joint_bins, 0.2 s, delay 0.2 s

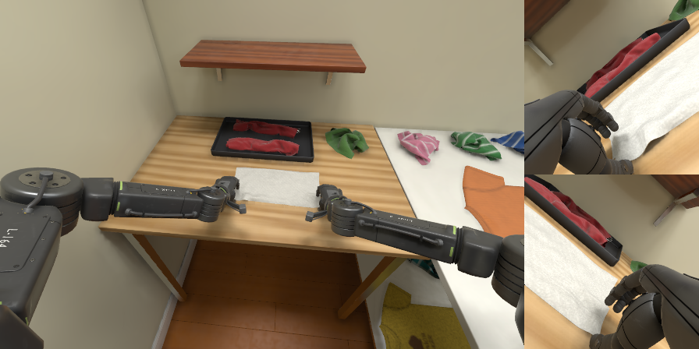R joints 63 39 -96 95 3 -52 95, 605 -134 879, 34 7 -94, 94 1 34, 35, tips 13 16 104, 18 63 105, 3 63 105, -11 64 102, -23 66 92. L joints 77 38 -114 94 5 -49 108, 610 146 879, 33 -7 -94, -94 1 -33, 35, tips 12 -16 104, 17 -63 105, 4 -63 105, -11 -64 102, -23 -66 92. Torso joints 779. Base. Head 6 45. Camera 136 8 1452, 71 7 -70, 10 -100 0

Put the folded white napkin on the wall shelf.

144 140 121 139 155 140 106 146 128 126 128 128 129 128 128 130 128 128 129 128 128 129 128 145 136 119 140 151 141 106 145 128 130 128 128 126 128 128 127 128 128 126 128 128 125 128 128 128 128 128 128 128
